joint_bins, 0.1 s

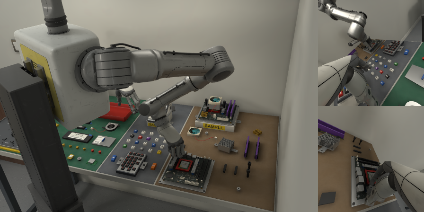R joints 76 25 -122 123 74 -85 -142, 371 -161 37, 0 -2 -100, -13 -99 2, 3, tips 17 36 122, 19 63 124, 7 47 80, -11 44 71. L joints 27 72 -65 140 58 -42 -11, 378 193 133, 0 0 -100, -14 99 0, 104, tips 9 10 133, 25 -112 135, 7 -113 135, -11 -113 131. Torso joints 905. Base. Camera -307 -903 880, 54 67 -51, 75 -66 -7

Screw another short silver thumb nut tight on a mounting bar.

128 128 127 129 126 128 128 5 128 130 128 128 130 127 128 128 128 128 128 128 128 128 128 128 128 128 128 255 128 128 128 128 128 128 128 128 128 128 128 128 128 128 128 128
